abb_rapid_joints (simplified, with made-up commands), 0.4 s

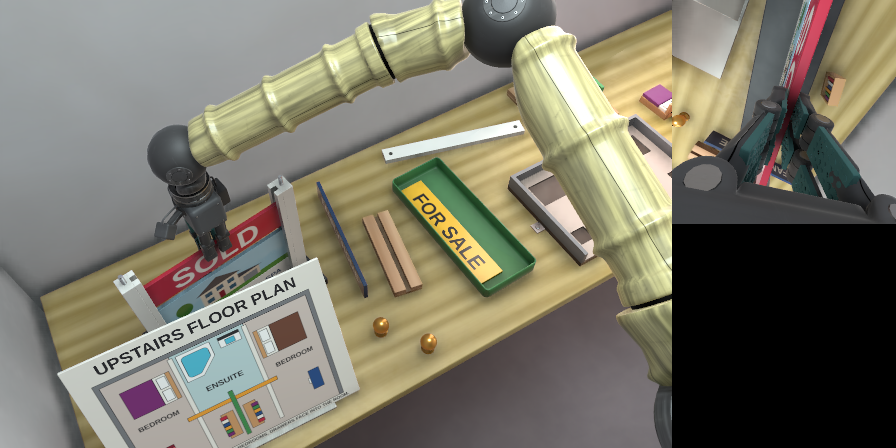R joints 119 39 47 90 -66 -68 -28, 828 -276 243, 0 0 -100, 91 -42 0, 7. Torso joints 688. Base. Camera 310 143 1144, 31 -49 -81, -89 -46 -6
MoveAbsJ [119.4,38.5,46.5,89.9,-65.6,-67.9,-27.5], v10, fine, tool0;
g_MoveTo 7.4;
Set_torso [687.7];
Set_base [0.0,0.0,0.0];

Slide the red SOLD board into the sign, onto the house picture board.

MoveAbsJ [118.2,38.4,46.3,89.9,-66.1,-66.7,-27.1], v40, fine, tool0;
g_MoveTo 0.0;
